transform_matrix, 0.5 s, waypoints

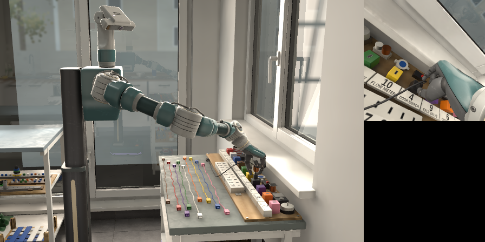R 689 -95 887, 5 0 -100, 100 0 5, 14, tips 16 26 125, 15 66 125, 6 44 74, -10 40 66, -21 39 60. Base. Camera 186 -1615 1434, 11 97 -20, 99 -11 1
matrix: 0.001 0.999 0.051 0.689 1.000 0.000 -0.002 -0.095 -0.002 0.051 -0.999 0.887; gripper: 0.014; thumb: 0.016 0.026 0.125; index: 0.015 0.066 0.125; middle: 0.006 0.044 0.074; ring: -0.010 0.040 0.066; little: -0.021 0.039 0.060
base: 0.000 0.000 0.000

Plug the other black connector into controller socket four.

matrix: 0.001 0.999 0.052 0.679 1.000 -0.001 0.007 -0.063 0.007 0.052 -0.999 0.925; gripper: 0.011; thumb: 0.015 0.028 0.125
